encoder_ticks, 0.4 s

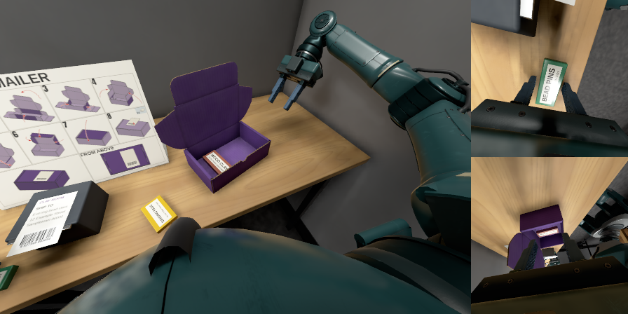R joints 86 49 -69 65 122 -108 -86, 498 -279 158, -26 58 -77, -92 -39 2, 50. L joints 109 108 -110 127 -96 92 -70, 266 445 15, 0 0 -100, -100 -1 0, 52. Torso joints 323. Base. Head -16 48. Camera 105 -22 400, 65 -19 -74, -28 -96 0
3032,2608,1260,2790,3430,816,1068,50,3291,3279,791,3495,958,3094,1256,52,323,0,0,2048,1862,2589

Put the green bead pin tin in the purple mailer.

3032,2608,1260,2790,3430,816,1068,50,3292,3279,795,3496,961,3099,1256,37,323,0,0,2048,1862,2589
